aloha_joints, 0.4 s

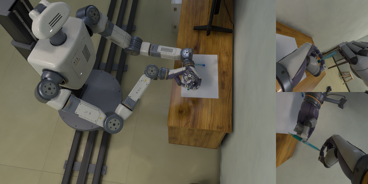R joints 52 2 -69 86 -20 -63 -5, 664 100 622, 87 -38 -32, 43 90 10, 0, tips 18 38 106, 19 52 108, 6 44 64, -10 42 58, -22 41 52. L joints 31 11 -2 59 98 -68 8, 647 108 546, -18 -98 3, -98 18 11, 0, tips 19 -35 106, 19 -55 108, 6 -45 62, -10 -43 56, -22 -42 51. Torso joints 332. Base. Camera 757 -555 1856, -25 39 -89, 93 34 -12
[0.542, 0.199, -0.035, 1.029, 1.705, -1.180, 0.131, 0.00, 0.019, -0.035, 0.106, 0.019, -0.055, 0.108, 0.006, -0.045, 0.062, -0.010, -0.043, 0.056, -0.022, -0.042, 0.051, 0.913, 0.034, -1.201, 1.505, -0.346, -1.098, -0.084, 0.00, 0.018, 0.038, 0.106, 0.019, 0.052, 0.108, 0.006, 0.044, 0.064, -0.010, 0.042, 0.058, -0.022, 0.041, 0.052, 0.332, 0.000, 0.000, 0.000]

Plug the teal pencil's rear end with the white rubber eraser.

[0.542, 0.199, -0.035, 1.029, 1.705, -1.180, 0.131, 0.00, 0.019, -0.041, 0.103, 0.020, -0.050, 0.105, 0.006, -0.045, 0.062, -0.011, -0.043, 0.055, -0.021, -0.041, 0.052, 0.910, 0.032, -1.203, 1.502, -0.349, -1.097, -0.082, 0.00, 0.018, 0.041, 0.104, 0.019, 0.049, 0.107, 0.006, 0.044, 0.064, -0.011, 0.042, 0.057, -0.021, 0.041, 0.052, 0.332, 0.000, 0.000, 0.000]
